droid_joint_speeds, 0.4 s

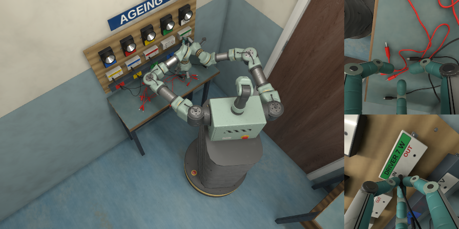R joints 99 -5 -115 78 13 -55 -48, 687 219 1017, 84 54 -7, -6 -4 -100, 5, tips 0 -12 147, 10 5 146, -8 5 147. L joints 84 46 -74 106 -137 128 94, 483 242 892, 0 0 -100, 18 98 0, 30, tips 0 23 132, 20 -12 133, -20 -11 132. Torso joints 266. Base. Camera -546 346 2298, 45 0 -89, -6 -100 -3

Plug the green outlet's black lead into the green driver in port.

[0.00, 0.00, 0.00, 0.00, 0.00, 0.00, 0.00, 0.93, 0.000, -0.061, 0.032, 0.072, 0.039, 0.049, -0.071, 0.041, 0.052, 0.00, 0.00, 0.00, 0.00, 0.00, 0.00, 0.00, 0.79, 0.000, 0.000, 0.000, 0.000, 0.000, 0.000, 0.000, 0.000, 0.000, 0.000, -0.001, 0.000, -0.001]
